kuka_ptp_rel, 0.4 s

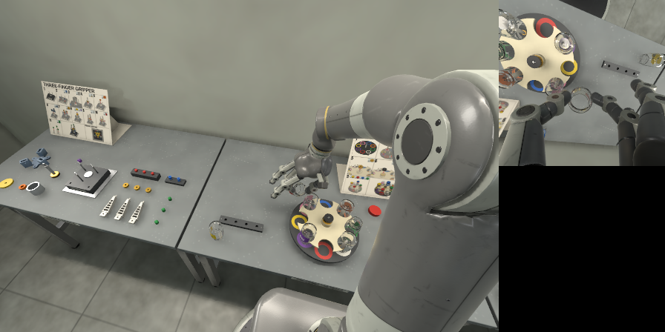R joints -17 13 -7 118 -5 60 -118, 488 116 241, -4 11 -99, -26 96 12, 34, tips 0 -31 175, 30 94 176, 0 26 178, -30 95 176. Torso joints 748. Base. Camera 16 176 855, 64 17 -75, 25 -97 0

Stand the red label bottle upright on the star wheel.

PTP_REL {A1 -0.54, A2 2.63, A3 2.53, A4 -1.53, A5 -20.80, A6 15.54, A7 -23.10}
GRIP(19.6)
